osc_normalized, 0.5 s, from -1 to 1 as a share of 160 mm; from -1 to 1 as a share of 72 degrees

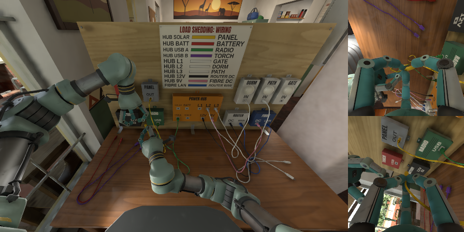R 522 133 225, 92 38 3, -4 17 -98, 1, tips 0 -9 145, 7 4 145, -7 4 144. L 533 187 268, 0 0 -100, 87 50 0, 26, tips 0 21 133, 18 -11 132, -18 -11 132. Base. Head 0 36. Camera 114 7 608, 81 0 -59, 0 -100 0

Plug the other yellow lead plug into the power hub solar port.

[-0.001, -0.017, 0.001, 0.005, -0.006, -0.001, 1.00, 0.000, 0.000, 0.000, 0.000, 0.000, 0.000, 0.000, 0.000, 0.000, -0.001, -0.017, 0.004, 0.000, 0.000, 0.000, 0.63, 0.000, 0.000, 0.000, 0.000, 0.000, 0.000, 0.000, 0.000, 0.000, 0.003, 0.178, 0.001, 0.000, 0.000]
